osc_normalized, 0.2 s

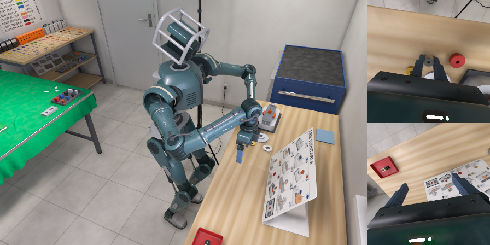R 487 -251 316, 0 0 -100, 0 100 0, 110. L 377 184 19, 0 0 -100, -1 100 0, 25. Base. Camera 669 -992 1037, -42 67 -61, 86 51 -3

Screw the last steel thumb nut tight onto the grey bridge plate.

[0.000, 0.000, 0.000, 0.000, 0.000, 0.000, -1.00, 0.035, 0.063, 0.124, -0.001, 0.000, 0.245, 0.75, 0.000, 0.000, 0.000]
